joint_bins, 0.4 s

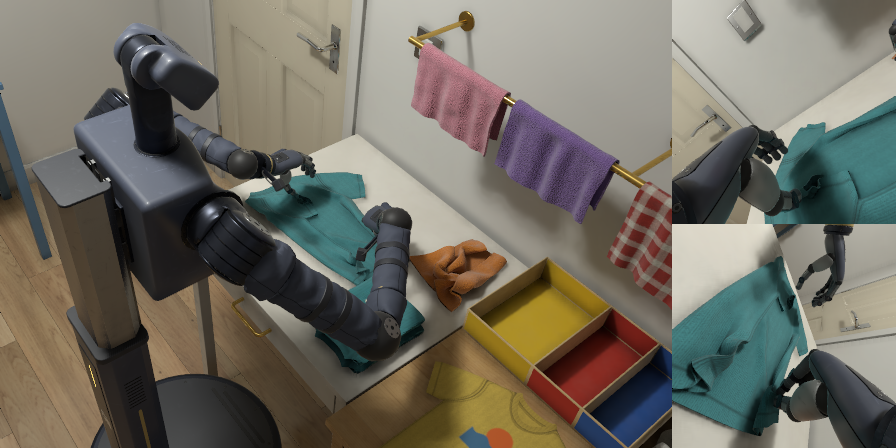R joints 40 35 -54 93 63 -49 -59, 576 -88 842, 49 1 -87, 1 100 1, 0, tips 15 38 125, 17 53 126, 7 45 63, -10 43 56, -22 42 51. L joints 39 50 -75 123 -10 -75 88, 508 175 872, 39 1 -92, -92 -9 -39, 52, tips 15 -14 125, 21 -83 125, 4 -81 125, -13 -82 122, -28 -78 109. Torso joints 718. Base. Camera -366 -965 2095, 48 54 -69, 78 -62 6

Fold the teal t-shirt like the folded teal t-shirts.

141 119 128 108 146 112 124 0 128 128 128 128 128 128 128 128 128 128 128 128 128 128 128 145 120 138 109 168 135 108 105 128 125 128 128 132 128 128 130 128 128 132 128 128 131 128 128 128 128 128
